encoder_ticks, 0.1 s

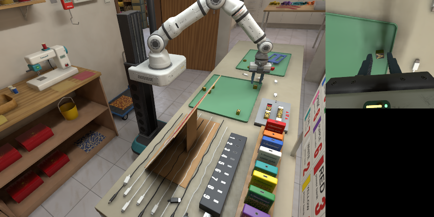R joints -17 52 85 0 42 -86, 652 179 50, 1 0 -100, 97 23 1, 34. Torso joints 573. Base. Camera 737 -964 642, -47 65 -59, 84 53 -9
1857,2639,3019,2046,2530,1068,34,573,0,0,2048

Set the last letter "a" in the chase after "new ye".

1857,2646,3017,2046,2525,1065,34,572,0,0,2048
